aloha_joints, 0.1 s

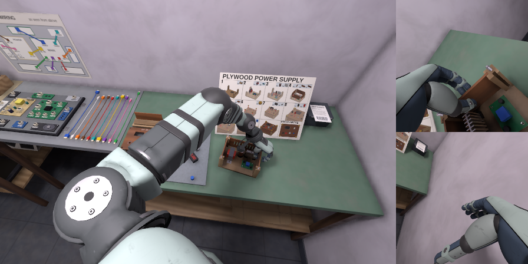R joints 166 -1 -85 100 -79 -37 -11, 332 -454 549, 0 0 -100, 100 0 0, 81, tips 13 -10 103, 18 89 104, 3 90 105, -11 90 102. L joints 92 6 -4 55 -42 -17 -49, 584 136 68, -3 -3 -100, -45 89 -1, 16, tips 13 -25 105, 20 -54 106, 6 -54 105, -8 -34 55. Torso joints 838. Base. Head 43 52. Camera 109 51 765, 45 42 -79, 69 -73 0
[1.603, 0.113, -0.063, 0.965, -0.724, -0.304, -0.854, 0.20, 0.013, -0.025, 0.105, 0.020, -0.054, 0.106, 0.006, -0.054, 0.105, -0.008, -0.034, 0.055, 2.890, -0.023, -1.490, 1.749, -1.372, -0.649, -0.192, 1.00, 0.013, -0.010, 0.103, 0.018, 0.089, 0.104, 0.003, 0.090, 0.105, -0.011, 0.090, 0.102, 0.838, 0.000, 0.000, 0.000, 0.757, 0.906]

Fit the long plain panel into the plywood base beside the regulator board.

[1.666, 0.109, -0.080, 1.038, -0.731, -0.292, -0.854, 0.19, 0.013, -0.026, 0.105, 0.020, -0.054, 0.106, 0.006, -0.054, 0.105, -0.008, -0.034, 0.056, 2.891, -0.023, -1.491, 1.749, -1.372, -0.649, -0.193, 1.00, 0.013, -0.010, 0.103, 0.018, 0.089, 0.104, 0.003, 0.090, 0.105, -0.011, 0.090, 0.102, 0.838, 0.000, 0.000, 0.000, 0.756, 0.906]
